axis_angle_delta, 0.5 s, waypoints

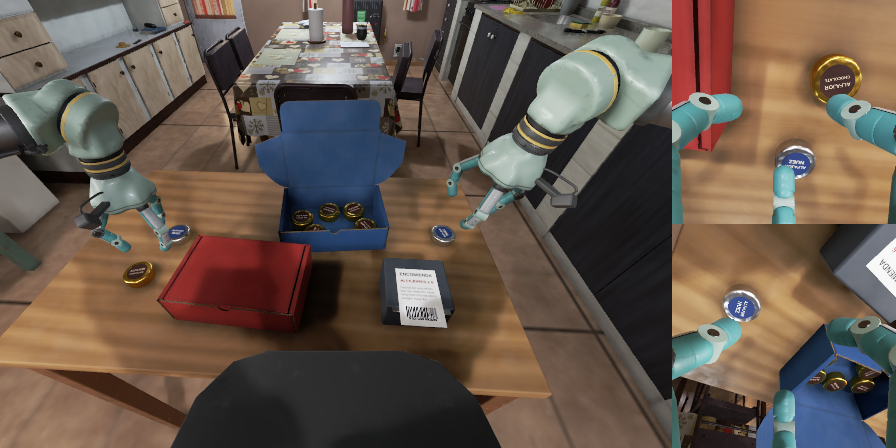R 492 -252 176, 16 19 -97, -9 98 17, 69, tips 0 -42 147, 37 21 146, -37 21 146. L 471 371 113, -8 2 -100, -54 84 6, 68, tips 0 42 146, 36 -21 147, -37 -21 146. Base. Head 0 45. Camera 107 0 518, 70 0 -71, 0 -100 0

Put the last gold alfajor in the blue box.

right position: 0.0 0.0 0.0; gripper: 6.9; thumb: 0.0 0.1 0.0; index: 0.0 0.0 0.0; middle: 0.0 0.0 0.0
left position: -1.8 6.3 -4.4; rotation: 0.53 0.05 0.85 4.4; gripper: 6.9; thumb: 0.0 0.0 0.0; index: 0.0 0.0 0.0; middle: 0.0 0.0 0.0
base: 0.0 0.0 0.0
